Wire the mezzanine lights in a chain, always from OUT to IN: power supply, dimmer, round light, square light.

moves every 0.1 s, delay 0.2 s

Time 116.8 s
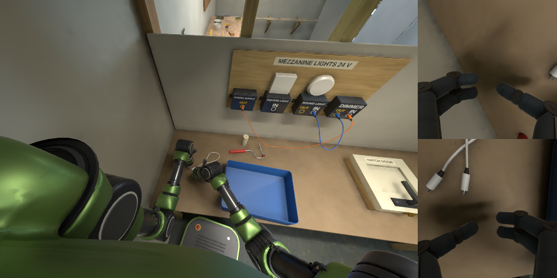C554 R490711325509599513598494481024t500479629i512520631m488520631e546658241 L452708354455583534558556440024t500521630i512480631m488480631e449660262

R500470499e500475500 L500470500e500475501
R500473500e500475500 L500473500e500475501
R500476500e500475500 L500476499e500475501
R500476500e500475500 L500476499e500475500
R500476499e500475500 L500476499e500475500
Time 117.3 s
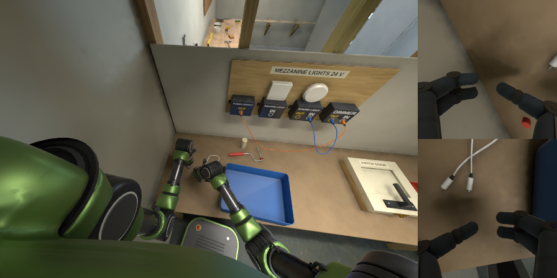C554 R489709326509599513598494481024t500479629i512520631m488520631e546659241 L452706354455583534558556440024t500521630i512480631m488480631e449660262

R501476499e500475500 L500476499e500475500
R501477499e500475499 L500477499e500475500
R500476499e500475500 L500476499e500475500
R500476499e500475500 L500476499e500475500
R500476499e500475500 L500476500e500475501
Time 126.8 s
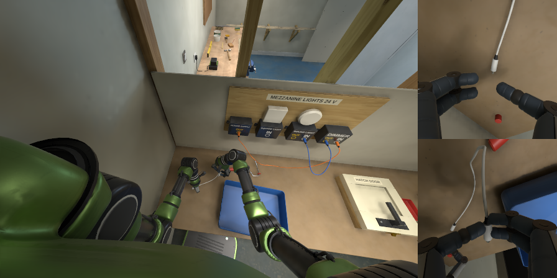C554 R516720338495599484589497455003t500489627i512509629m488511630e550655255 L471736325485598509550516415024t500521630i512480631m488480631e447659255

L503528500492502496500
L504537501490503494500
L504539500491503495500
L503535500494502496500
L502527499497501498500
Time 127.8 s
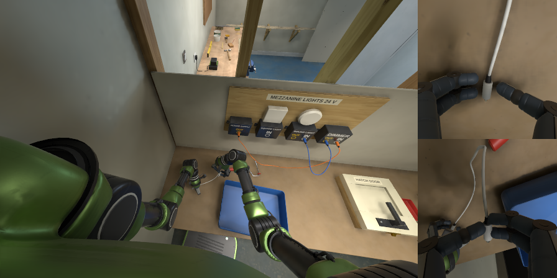C554 R516720338495599484589497455003t500489627i512509629m488511630e550655254 L473756325492600496547500412024t500521630i512480631m488480631e451658270

hold
Lt500501501
hold
Lt500497501i500504500m500504500
Lt500496501i500505500m500505500
Lm500505500
Lt500496501i500504501m500505500
Lt500496501i500504501m500505500
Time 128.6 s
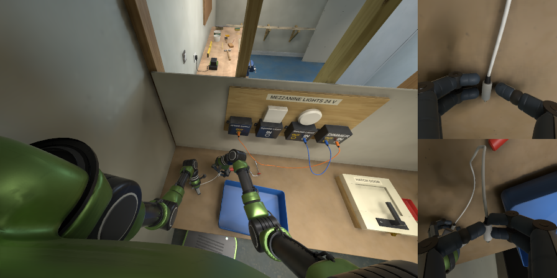C554 R516720338495599484589498455003t500489627i512509629m488511630e550655255 L473756325493600496547500412019t500519628i512483630m488483631e451658271

Li500504501m500505500
Lt500496501i500505500m500505500
Lt500502501i500505500m500500499
Lt500501501i500500501m500501499
Lt500494496i500504497m500506496
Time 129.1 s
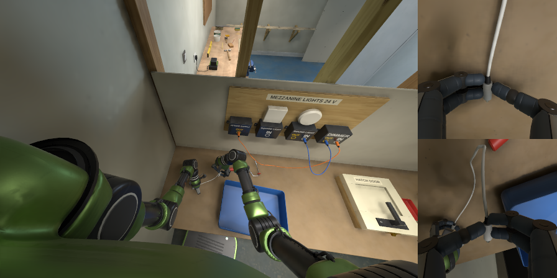C554 R516720338495599484589498455003t500489627i512509629m488511630e550655255 L473756325493600496547500412008t500514629i512488630m488488631e451658271

Lt500487492i500508495m500512494
Lt500483489i500512493m500515492
L500501499i500512493m500514492
L500499499
R500500499500499500500 L500495499
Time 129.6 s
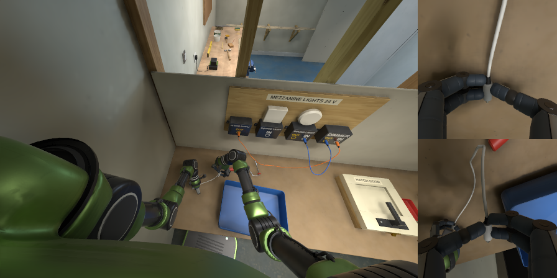C554 R516720338495599484589497455003t500489627i512509629m488511630e550655254 L473757325492600496547500412004t500512627i512490629m488490630e452658271

R502500499502497498500 L499486499
R504500499504495496500 L499477499
R507499499508490493500 L497465499
R511498499512485490500 L496456501501498499500
R515498498517480487500 L495448508505496498500
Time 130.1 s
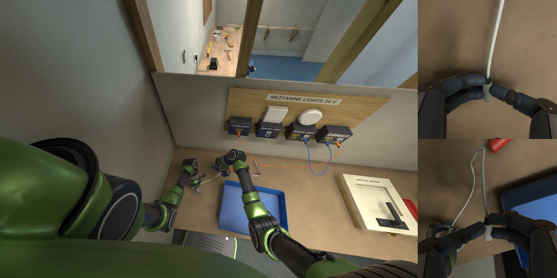C554 R517720338497599486591497458003t500489627i512509629m488511630e550655254 L473752325492600496547500412004t500511626i512490629m488490630e451658268

R518498498520476485500 L496444516510493497500
R520496497521474483500 L497441525514491496500
R523493497521474482500 L499440531517490495500
R526490496520474482500 L502440532517491494500
R528486494520473482500 L506442530517494494500
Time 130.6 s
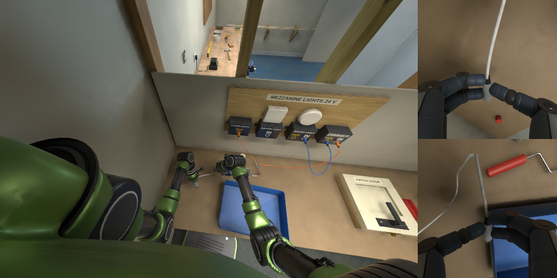C554 R524719338516598513598486484003t500489627i512509629m488511630e551657244 L471730331495600505553507416004t500511626i512490629m488490630e449659259

R530483493519473481500 L513448524517502494500
R532480492518473480500 L520456518517511495500
R534478492516473479500 L529466510517521496500
R535477492515472478500 L536474504517528498500
R535478492513472478500 L544477499516531499500
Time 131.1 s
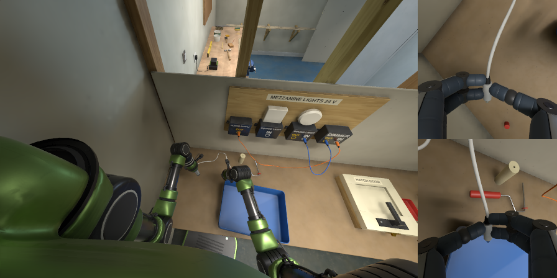C554 R537712337529582550590459515003t500489627i512509629m488511630e555659228 L475706343504595530557523421004t500511626i512490629m488490630e448659256

R535478492512472477500 L551477497515531499500
R536477493510473476500 L558474496514530498500
R537476493509473475500 L563471495514529498500
R537476493507473474500 L566468495514528498500
R537476493505472474500 L567468495514527498500
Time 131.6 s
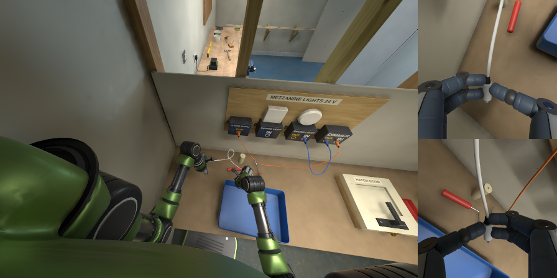C554 R552701335525560576560428536003t500489627i512509629m488511630e556658213 L495694345523586546520542412004t500511626i512490629m488490630e448659256

R538475493502472474500 L567468496514527497500
R539474493501473474500 L566468497514528497500
R539474494499473473500 L565468497515528498500
R539473494497473473500 L565468496515528499500
R539472494494473473500 L564469496515527499500
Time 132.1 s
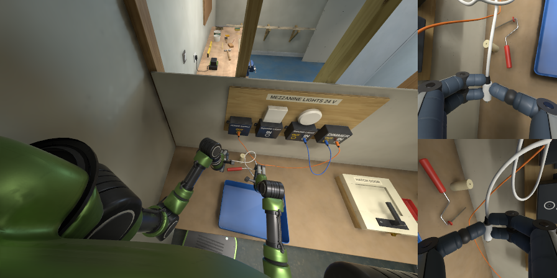C554 R567691333512547587516412545003t500489627i512509629m488511630e551657207 L522681343544575549489559420004t500511626i512490629m488490630e453659266

R540472494492474474500 L562469496515528499500
R541472494489474474500 L561470496515528500500
R541471494487475475500 L559471495514528501500
R541470494485475476500 L558473495514527503500
R541469494483475477500 L555475495513527504500
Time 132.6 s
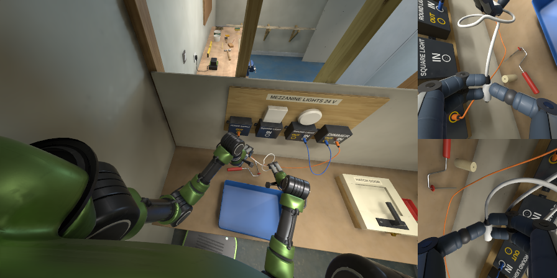C554 R586677330494553584457422546003t500489627i512509629m488511630e549658215 L553665342566563541459576449004t500511626i512490629m488490630e467656276

R542469495480476478500 L551479496512527505500
R542469496479476479500 L545485500510527506500
R540472500477477481500 L533497508507525509500
R536477506476478483500 L521509516504523511500
R529487518476480485500 L507522525501520514500
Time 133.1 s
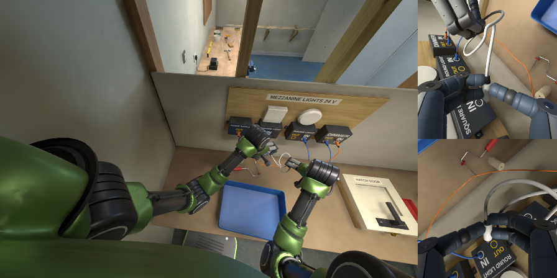C554 R604664328488576564419455538003t500489627i512509629m488511630e559658235 L577655340575562523440579485004t500511626i512490629m488490630e484648286

R522498531477482487500 L498529532498518515500
R515510544479483488500 L498528537499516512500
R510518553481484489500 L503522538501514506500
R506521553483486491500 L505515531503510502500
R504520547486489492500 L505509522503506500500
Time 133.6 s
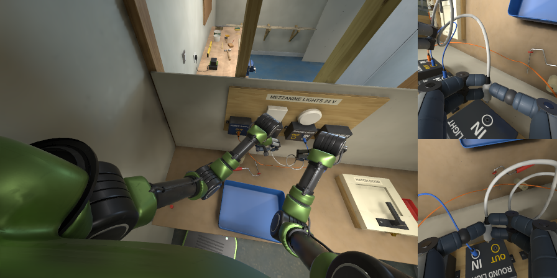C554 R617660336492595530403486521003t500489627i512509629m488511630e571652259 L582663351566575501425566508004t500511626i512490629m488490630e495638297

R502515535490492494500 L502505511502503500500
R501511524493494496500
R500506512
hold
hold
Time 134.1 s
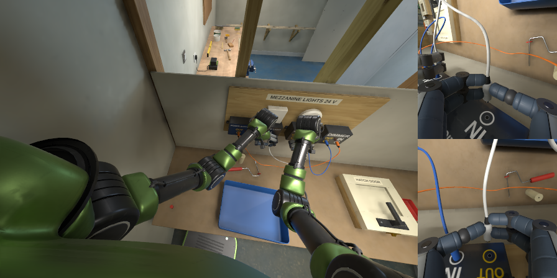C554 R620667353499600509400499507003t500489627i512509629m488511630e573643275 L584668360564576496425564517004t500511626i512490629m488490630e498632302

R499500500501500499500
hold
hold
R499500499500500500500
hold
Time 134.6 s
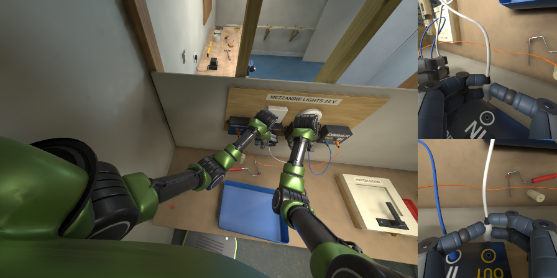C554 R620668356501600508400500505003t500489627i512509629m488511630e573643277 L584668360564577497425564517004t500511626i512490629m488490630e498632303

R499500501
R500500505
R500500511
R501500515501500500500
R501499516
R501499514
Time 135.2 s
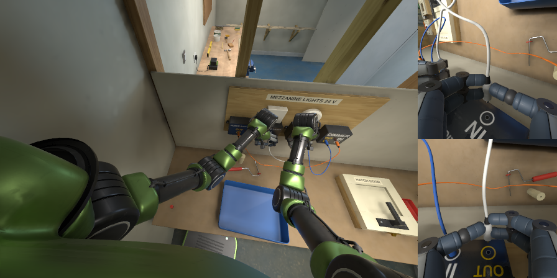C554 R620668358501600508400500505003t500489627i512509629m488511630e573642278 L584668360564576497425564517004t500511626i512490629m488490630e498632303

R500500511
R500500508
R500500507
R500500507
R500500508
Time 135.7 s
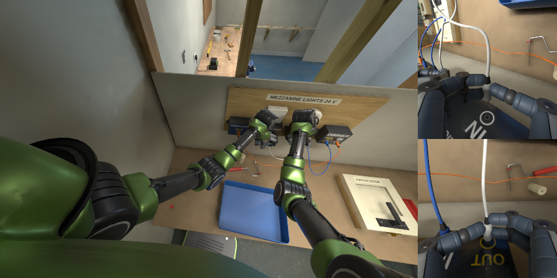C554 R621668364500600508400500505003t500489627i512509629m488511630e574638282 L584668360564576497425564517004t500511626i512490629m488490630e498632303

R500500508
R500500507
hold
hold
hold
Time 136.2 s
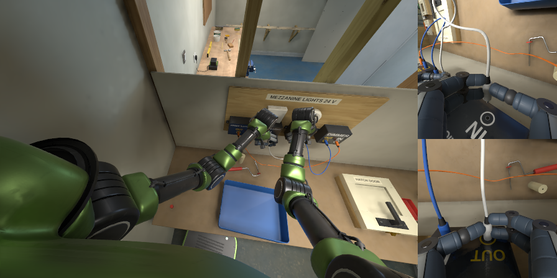C554 R621668367500600508400500505003t500489627i512509629m488511630e575637285 L584668360564576497425564517004t500511626i512490629m488490630e498632303

hold
R499500500
R499500498
hold
R499500498
L499500499
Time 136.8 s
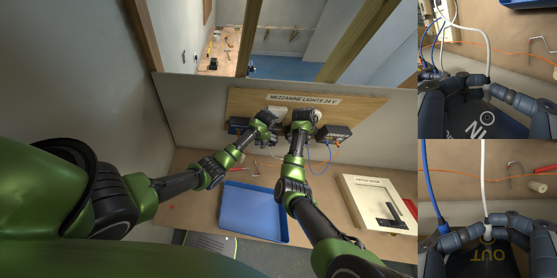C554 R621668366501600509400500505003t500489627i512509629m488511630e575637284 L584668360564576497425564517004t500511626i512490629m488490630e498632303

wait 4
R499499498
hold
hold
Rt500514491 L499500503
Rt500509494i500493496m500492495 L500500508
Rt500498500i500503500m500502499 L501500514501499500500
Rt500491502i500510501m500509500 L501500516
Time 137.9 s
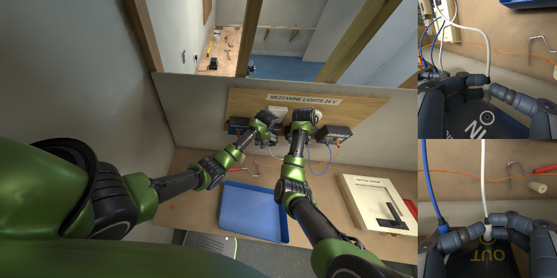C554 R621668366500600509400500505003t500489627i512509629m488511630e575637284 L584668360564577497425564517004t500511626i512490629m488490630e498632303

Rt500490503i500510501m500509501 L500500516
R498500498t500491503i500508501m500508501 L500499513
R498497498t500497501i500503500m500503500 L500499511
R498493497i500501500m500501500 L500501508
R499486494 L501500508
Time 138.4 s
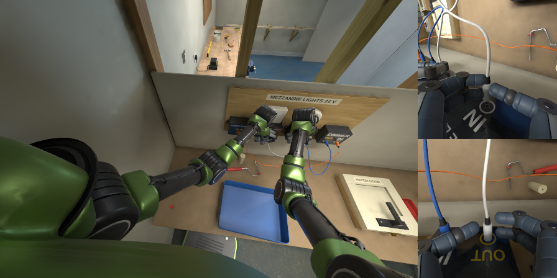C554 R621668365501600509400500505023t500479630i512519630m488519631e575637284 L585668367564577498425564517004t500511626i512490629m488490630e500628307

R498479489 L500500507
R497473481 L500500508
R496470475 L500500508
R497474475
R497481480
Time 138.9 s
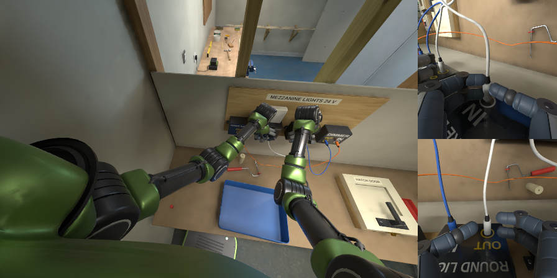C554 R621661362501600509400500505024t500479630i512520630m488520630e575638283 L585668370564577497425564517004t500511626i512490630m488490630e501626310

R498490488
hold
hold
hold
hold
